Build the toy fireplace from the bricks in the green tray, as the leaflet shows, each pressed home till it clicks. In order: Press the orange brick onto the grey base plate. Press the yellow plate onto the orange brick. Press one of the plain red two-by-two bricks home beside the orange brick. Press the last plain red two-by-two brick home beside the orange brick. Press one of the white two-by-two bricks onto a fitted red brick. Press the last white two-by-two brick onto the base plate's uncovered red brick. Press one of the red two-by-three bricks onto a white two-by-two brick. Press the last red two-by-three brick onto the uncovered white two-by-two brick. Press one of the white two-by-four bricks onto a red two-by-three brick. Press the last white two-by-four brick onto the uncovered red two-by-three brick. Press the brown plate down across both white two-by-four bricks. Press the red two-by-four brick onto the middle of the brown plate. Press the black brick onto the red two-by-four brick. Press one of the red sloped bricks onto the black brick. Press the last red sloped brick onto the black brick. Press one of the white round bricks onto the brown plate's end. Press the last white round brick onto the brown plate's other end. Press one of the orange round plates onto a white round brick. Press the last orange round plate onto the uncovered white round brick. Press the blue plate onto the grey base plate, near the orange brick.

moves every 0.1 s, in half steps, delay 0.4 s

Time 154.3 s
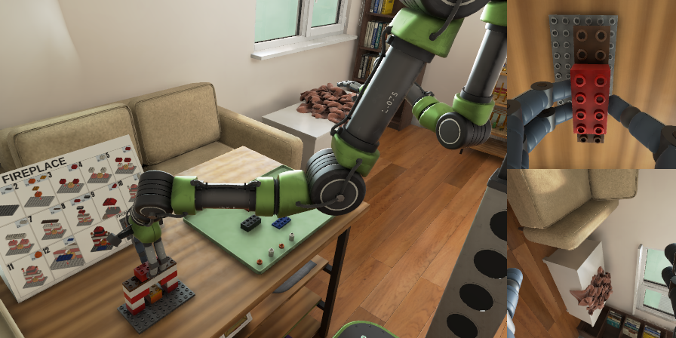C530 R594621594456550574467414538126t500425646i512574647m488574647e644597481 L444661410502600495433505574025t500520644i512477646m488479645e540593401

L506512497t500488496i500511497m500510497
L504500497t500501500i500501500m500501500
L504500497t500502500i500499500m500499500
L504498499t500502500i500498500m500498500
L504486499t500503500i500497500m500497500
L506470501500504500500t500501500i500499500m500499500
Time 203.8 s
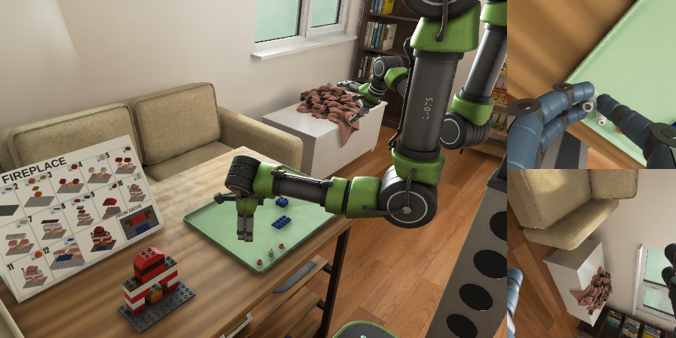C530 R594621594456550574467414538126t500425646i512574647m488574647e644597481 L498665446502600499506501600003t500512644i512494645m488490646e576597397

L385472429494426503500
L383474429494426503500
L397484437496440503500
L419498451496464503500
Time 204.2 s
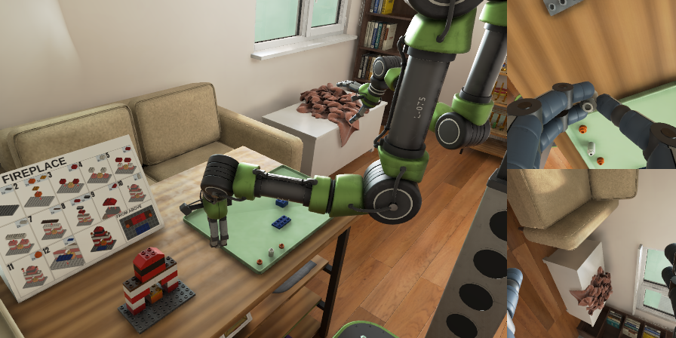C530 R594621594456550574466414538126t500425646i512574647m488574647e644597481 L478660433503600497463504593003t500512644i512494646m488490646e569597401

L449508469498484502500
L476506483
Lt500494498i500503499
Lt500496499i500502499m500507497
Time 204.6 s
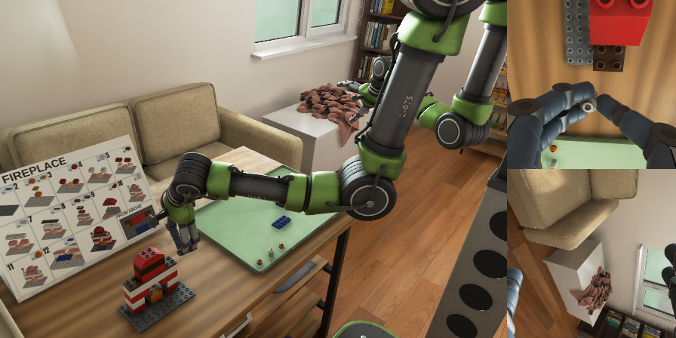C530 R594621594456550574466414538126t500425646i512574647m488574647e644597481 L460657422504600496430506571003t500512644i512494646m488490646e557597402

L502500500
hold
hold
L502502500
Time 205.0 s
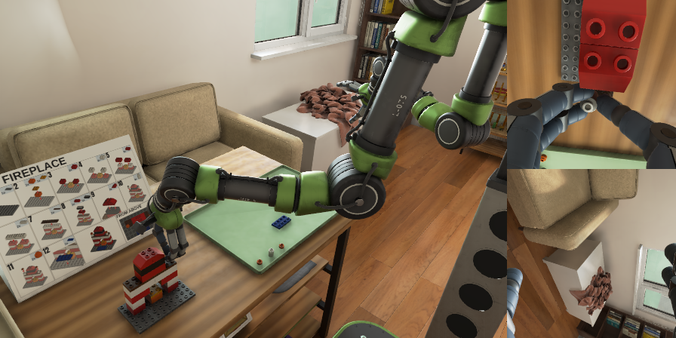C530 R594621594456550574466414538126t500425646i512574647m488574647e644597481 L455658419504600496427506568003t500512644i512494646m488490646e552596402

L502504500
L502506500
L502506500
hold
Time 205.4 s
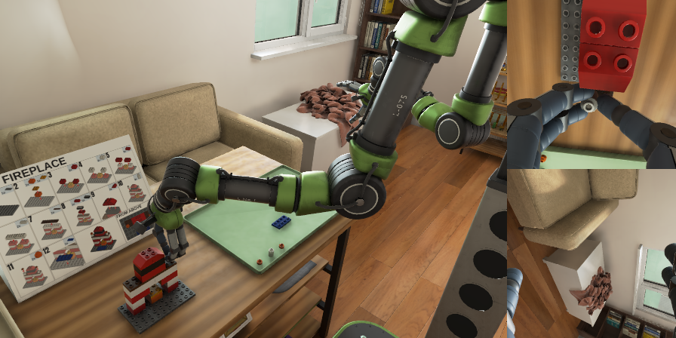C530 R594621594456550574466414538126t500425646i512574647m488574647e644597481 L455658419503600495427506568004t500513645i512494645m488490646e552596402

L502504500
L502506500
L502508498i500501500m500508497
L502512498
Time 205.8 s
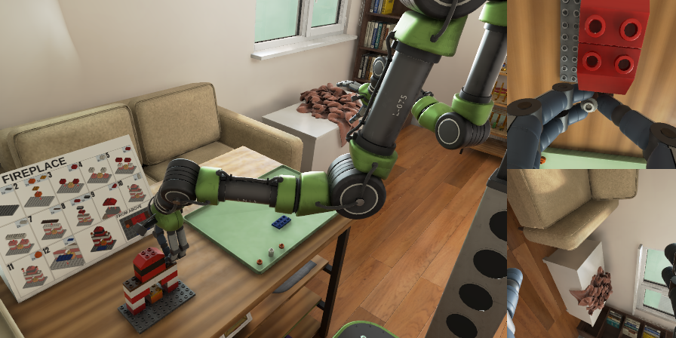C530 R594621594456550574466414538126t500425646i512574647m488574647e644597481 L455659419503600495427506568004t500513645i512494645m488490646e552596402

L502512498t500493497i500502499m500509496
L504514497i500503499
L504516497t500492497i500504499
L504516497t500493498
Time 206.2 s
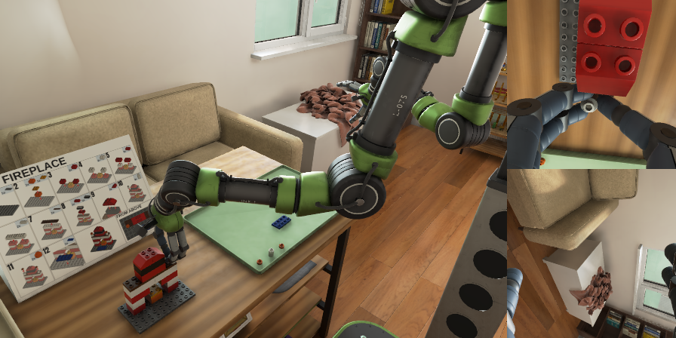C530 R594621594456550574466414538126t500425646i512574647m488574647e644597481 L455660419503600495427506568004t500513645i512494646m488490646e552596402

Lm500510496
hold
hold
L504508497t500497499i500502499m500505498
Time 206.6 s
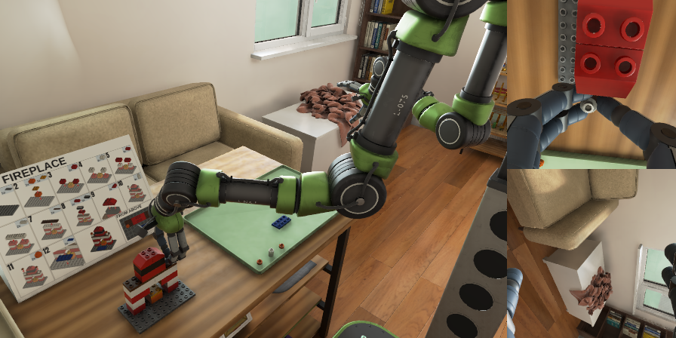C530 R594621594456550574467414538126t500425646i512574647m488574647e644597481 L455661419503600496427505568003t500512644i512494645m488490646e552596402

L504502497t500501500i500501500m500501500
L502502498t500501500i500498500m500498500
L502498498t500503500i500497500m500497500
L502488498t500504500i500495500m500496500
L506474499t500501500i500499501m500500499
L521458509500504500500t500506500i500488501m500493500
L543454520500512500500t500505501
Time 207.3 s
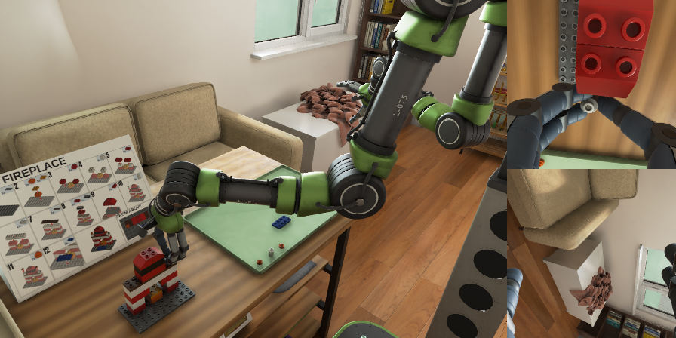C530 R594621594456550574466414538126t500425646i512574647m488574647e644597481 L455660419503600496427505568005t500513644i512493645m488489646e552596402

L571472535502530500500t500505501
L593494544502550498500m500497501
L606516550502564498500
L608528552504570497500t500501500
